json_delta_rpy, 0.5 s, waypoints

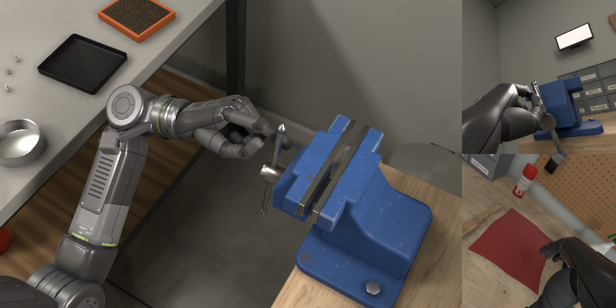R 469 17 1119, 0 0 -100, 100 0 0, 96, tips 15 -12 123, 21 106 124, 4 106 125, -13 107 122, -28 104 102. L 293 658 944, 93 -12 -35, -37 -33 -87, 0, tips 33 -78 95, 21 -100 124, 5 -40 64, -10 -37 59, -22 -37 55. Camera 476 281 1518, -32 51 -80, 85 52 0

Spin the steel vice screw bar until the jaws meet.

{"right": {"position": {"x": -0.2, "y": -1.4, "z": -0.5}, "rotation": {"roll": 0.1, "pitch": 0.0, "yaw": 0.0}}, "left": {"position": {"x": 3.0, "y": -76.4, "z": -63.5}, "rotation": {"roll": 0.4, "pitch": -0.3, "yaw": -0.5}, "thumb": {"thumb_x": 0.2, "thumb_y": -0.4, "thumb_z": -0.5}, "index": {"index_x": 6.7, "index_y": -16.9, "index_z": -6.1}, "middle": {"middle_x": 0.0, "middle_y": 0.0, "middle_z": 0.2}, "ring": {"ring_x": -0.4, "ring_y": -0.5, "ring_z": -0.2}, "little": {"little_x": 0.2, "little_y": 0.1, "little_z": 0.0}}}
